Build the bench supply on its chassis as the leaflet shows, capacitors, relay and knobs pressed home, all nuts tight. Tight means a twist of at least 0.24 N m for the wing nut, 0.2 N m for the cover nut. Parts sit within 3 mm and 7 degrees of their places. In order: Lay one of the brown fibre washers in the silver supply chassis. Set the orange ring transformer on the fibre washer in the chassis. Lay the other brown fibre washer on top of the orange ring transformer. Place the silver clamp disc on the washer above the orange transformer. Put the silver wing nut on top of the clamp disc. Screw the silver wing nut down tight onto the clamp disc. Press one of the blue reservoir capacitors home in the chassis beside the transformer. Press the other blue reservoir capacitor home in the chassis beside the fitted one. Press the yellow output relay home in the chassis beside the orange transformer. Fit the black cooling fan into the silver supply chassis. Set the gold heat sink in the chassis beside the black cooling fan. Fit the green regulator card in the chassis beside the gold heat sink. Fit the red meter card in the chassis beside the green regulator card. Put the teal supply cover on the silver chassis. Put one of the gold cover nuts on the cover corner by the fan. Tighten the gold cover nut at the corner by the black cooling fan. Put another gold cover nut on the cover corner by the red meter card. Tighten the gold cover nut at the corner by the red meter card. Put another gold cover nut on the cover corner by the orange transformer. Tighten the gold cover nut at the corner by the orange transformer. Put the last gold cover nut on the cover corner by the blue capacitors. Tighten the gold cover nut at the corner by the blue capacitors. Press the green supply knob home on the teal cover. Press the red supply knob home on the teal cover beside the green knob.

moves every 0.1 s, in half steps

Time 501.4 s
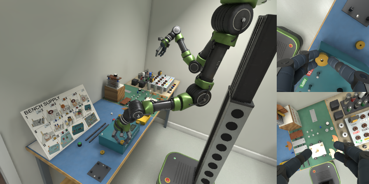C527 R551578593468593520565506576042t500470645i512529647m488529646e628586553 L492665411503600500400503504016t500517645i512485646m488483646e590590431

L501498503500566500500
L501498503500600500500
L500498504500624500500
L500498504502640501500
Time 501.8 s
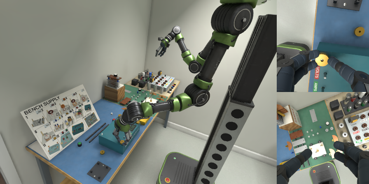C527 R551578593468593519565506576042t500470645i512529647m488529646e628586553 L492665412503600498412504547016t500518645i512485646m488483646e586589429

L502498504502648501500
L502496504502650501500
L504496505502650501500
L504498505502650501500
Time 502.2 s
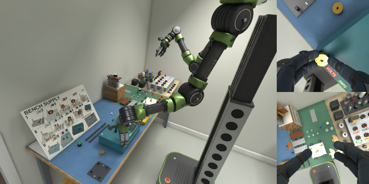C527 R551578593468593520565506576042t500470645i512529647m488529646e628586553 L492665412501600496465504593016t500517645i512485646m488483646e575587425

L505498503503650499500
L506498501501650498500
L506498501501650498500
L506498501498650499500
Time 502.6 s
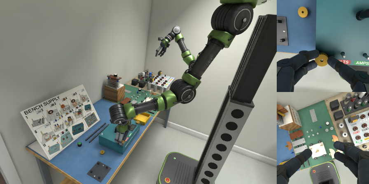C527 R551578593468593520565506576042t500470645i512529647m488529646e628586553 L492665412497600497545504589016t500517645i512485646m488483646e563582423

L507498499498650499500
L505498498498652499500
L505498498499652497500
L505498496498652499500
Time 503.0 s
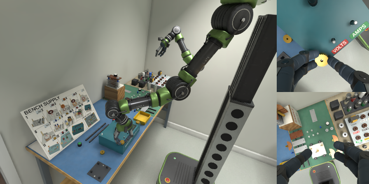C527 R551578593468593520565506576042t500470645i512529647m488529646e628586553 L493665412495600500596505527016t500517645i512485646m488483646e558580425

L505498496497650498500
L502498497496652500500
L502498497496652500500
L502498497497652501500
